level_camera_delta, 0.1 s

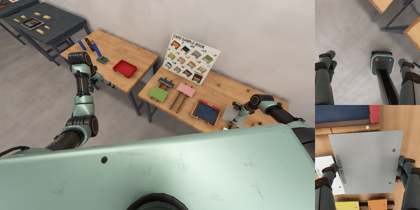R 562 733 270, 1 100 0, 55 -1 83, 123, tips 0 -70 146, 12 69 147, -12 70 147. L -366 588 410, 0 100 0, 99 0 12, 126, tips 0 75 145, 12 -74 147, -12 -74 147. Base. Camera 1660, 0 90 44, 100 0 0

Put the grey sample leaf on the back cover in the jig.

R454502507500499501485t500504501i500496502m500497502 L500500500500500500500 B500500500
